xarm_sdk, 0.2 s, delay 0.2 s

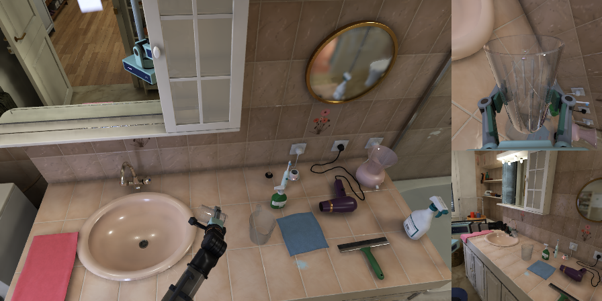R 222 -719 1040, 53 -64 -55, 0 -65 76, 65. Base. Camera -192 -233 2132, 41 -55 -73, -80 -61 2
arm.set_servo_cartesian([221.6, -719.3, 1040.3, 126.1, -20.4, 25.5])
arm.set_gripper_position(579)
base.move(0.0, 0.0, 0.0)

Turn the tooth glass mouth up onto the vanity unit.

arm.set_servo_cartesian([150.6, -697.3, 1022.7, 130.0, -39.2, 16.6])
arm.set_gripper_position(494)
base.move(-0.1, 0.0, 0.0)
